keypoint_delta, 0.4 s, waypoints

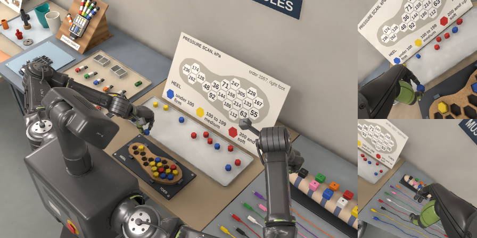R 229 1013 769, -15 98 -11, 70 18 69, 38, tips 15 21 124, 24 73 125, 6 73 125, -10 40 66, -21 39 59. L -184 1311 1231, -1 100 -1, -69 -2 -73, 7, tips 15 -31 125, 15 -63 125, 7 -44 69, -10 -41 61, -21 -40 55. Base. Camera 1373, -3 71 70, 100 4 0

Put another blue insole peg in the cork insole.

R501501500503500502496499496t500500500i500501500m500500500r500500500l500500500 L485505580505500505495500495t501495499i501504498m500500501r500500501l500500501 B500500500
